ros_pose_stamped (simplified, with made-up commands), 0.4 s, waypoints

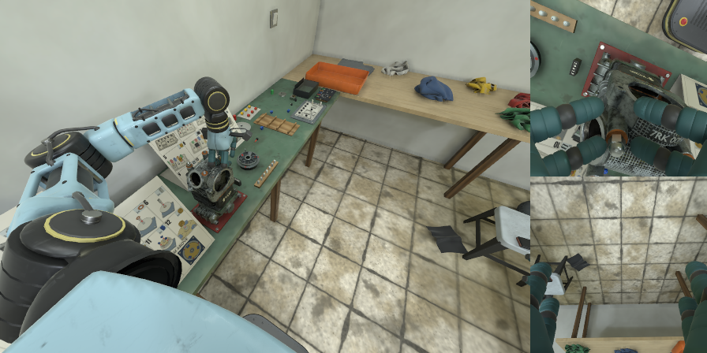R 419 -340 1137, 34 0 -94, 0 100 0, 112, tips 19 -66 131, 19 66 131, -19 66 131, -19 -66 131. L 437 383 1021, 0 0 -100, -92 -40 0, 20, tips 19 18 109, 19 -18 109, -19 -18 109, -19 17 109. Base. Head 31 49. Camera 120 41 1465, 56 34 -75, 52 -85 0
right_pose: {position: {x: 0.4191, y: -0.3403, z: 1.1373}, orientation: {x: 0.001, y: 0.985, z: 0.001, w: 0.172}}
right_gripper: {position: 0.1117}
right_thumb: {thumb_x: 0.0186, thumb_y: -0.0660, thumb_z: 0.1311}
right_index: {index_x: 0.0186, index_y: 0.0660, index_z: 0.1311}
right_middle: {middle_x: -0.0186, middle_y: 0.0660, middle_z: 0.1311}
right_ring: {ring_x: -0.0186, ring_y: -0.0660, ring_z: 0.1311}
left_pose: {position: {x: 0.4370, y: 0.3834, z: 1.0212}, orientation: {x: 0.835, y: -0.550, z: -0.001, w: 0.002}}
left_gripper: {position: 0.0204}
left_thumb: {thumb_x: 0.0185, thumb_y: 0.0182, thumb_z: 0.1091}
left_index: {index_x: 0.0186, index_y: -0.0184, index_z: 0.1091}
left_middle: {middle_x: -0.0186, middle_y: -0.0176, middle_z: 0.1092}
left_ring: {ring_x: -0.0186, ring_y: 0.0174, ring_z: 0.1091}
base: {forward: 0.0000, left: 0.0000, turn_left: 0.000}
head: {pan: 0.548, tilt: 0.850}

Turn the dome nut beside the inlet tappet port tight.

right_pose: {position: {x: 0.4192, y: -0.3400, z: 1.1374}, orientation: {x: 0.000, y: 0.985, z: 0.002, w: 0.174}}
right_thumb: {thumb_x: 0.0186, thumb_y: -0.0658, thumb_z: 0.1312}
right_index: {index_x: 0.0186, index_y: 0.0657, index_z: 0.1312}
right_middle: {middle_x: -0.0186, middle_y: 0.0657, middle_z: 0.1312}
right_ring: {ring_x: -0.0186, ring_y: -0.0657, ring_z: 0.1312}
left_pose: {position: {x: 0.4445, y: 0.3903, z: 1.0212}, orientation: {x: 0.955, y: -0.296, z: 0.001, w: -0.002}}
left_gripper: {position: 0.0186}
left_thumb: {thumb_x: 0.0185, thumb_y: 0.0170, thumb_z: 0.1091}
left_index: {index_x: 0.0186, index_y: -0.0181, index_z: 0.1091}
left_middle: {middle_x: -0.0186, middle_y: -0.0182, middle_z: 0.1089}
left_ring: {ring_x: -0.0186, ring_y: 0.0174, ring_z: 0.1088}
base: {forward: 0.0003, left: 0.0002, turn_left: 0.000}
